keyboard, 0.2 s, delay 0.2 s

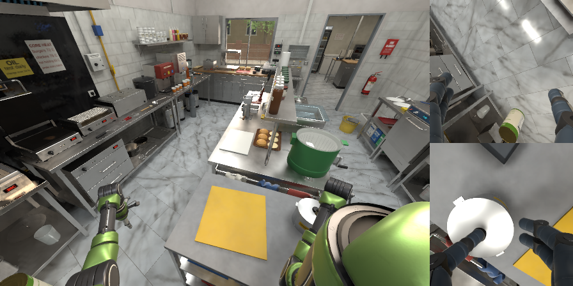R 532 719 410, 0 100 -1, -87 -1 -49, 48, tips 0 -33 145, 12 32 147, -12 32 146. L -474 807 464, -19 88 44, 34 48 -81, 126, tips 0 75 145, 12 -74 147, -12 -74 147. Base. Camera 1816, 0 59 81, 100 0 0

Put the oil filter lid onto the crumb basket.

R> a4 r2 s8
